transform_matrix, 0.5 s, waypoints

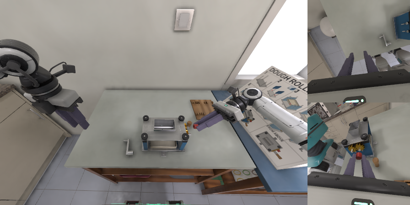R 411 -213 94, -27 83 -49, 88 1 -48, 21. L 370 289 177, 0 0 -100, -19 -98 0, 37. Base. Head 0 46. Camera 151 0 526, 70 0 -72, 0 -100 0
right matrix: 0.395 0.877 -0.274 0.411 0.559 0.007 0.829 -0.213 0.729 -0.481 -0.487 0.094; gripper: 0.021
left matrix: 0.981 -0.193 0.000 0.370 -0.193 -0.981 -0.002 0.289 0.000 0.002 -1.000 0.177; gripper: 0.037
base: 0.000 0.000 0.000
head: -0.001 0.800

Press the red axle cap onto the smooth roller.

right matrix: 0.411 0.869 -0.275 0.410 0.563 -0.005 0.827 -0.210 0.717 -0.495 -0.491 0.089; gripper: 0.000
left matrix: 0.981 -0.193 0.000 0.371 -0.193 -0.981 -0.002 0.289 0.000 0.002 -1.000 0.177
base: 0.000 0.000 -0.001
head: -0.003 0.800
